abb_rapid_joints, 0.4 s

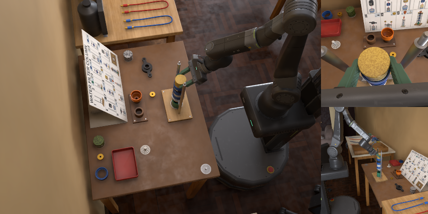R joints 26 23 109 79 19 83, 498 -148 254, 73 0 -68, 0 -100 0, 51. Torso joints 458. Base. Camera 768 539 1499, -11 -42 -90, -98 19 3
MoveAbsJ [26.0,22.9,109.3,78.8,19.3,83.4], vmax, fine, tool0;
g_MoveTo 51.4;
Set_torso [457.7];
Set_base [0.0,0.0,0.0];

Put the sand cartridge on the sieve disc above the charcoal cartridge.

MoveAbsJ [26.2,23.3,109.4,80.1,19.3,81.8], vmax, fine, tool0;
g_MoveTo 40.3;
Set_base [0.2,-0.1,0.0];
